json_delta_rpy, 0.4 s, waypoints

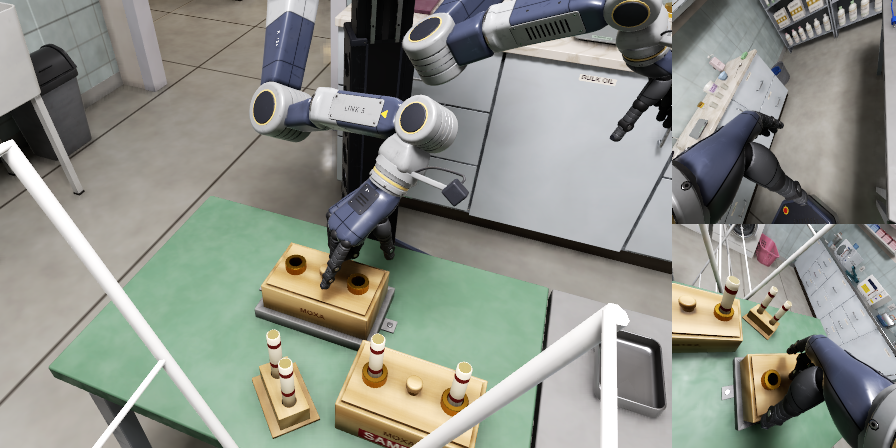R 556 -169 115, 0 0 -100, 40 -92 0, 71, tips 15 -12 123, 15 105 124, 6 43 76, -9 40 66, -21 39 59. L 448 316 255, 4 -2 -100, 20 -98 3, 96, tips 15 12 123, 21 -106 124, 4 -106 125, -13 -107 122, -28 -104 102. Base. Camera 1086 -282 682, -74 11 -66, 14 99 1

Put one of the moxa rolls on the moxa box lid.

{"right": {"position": {"x": 2.5, "y": -2.4, "z": 13.8}, "rotation": {"roll": 0.1, "pitch": -1.2, "yaw": 0.0}, "grip": 0.48, "thumb": {"thumb_x": 0.1, "thumb_y": 16.9, "thumb_z": 1.2}, "index": {"index_x": 0.0, "index_y": -19.5, "index_z": 1.3}, "middle": {"middle_x": -0.3, "middle_y": 0.4, "middle_z": -1.8}, "ring": {"ring_x": 0.0, "ring_y": 0.0, "ring_z": 0.2}, "little": {"little_x": 0.4, "little_y": 0.1, "little_z": -0.8}}, "left": {"position": {"x": 0.1, "y": 0.1, "z": -0.1}}, "base": {"forward": -0.1, "left": 0.1, "turn_left": 0.0}}
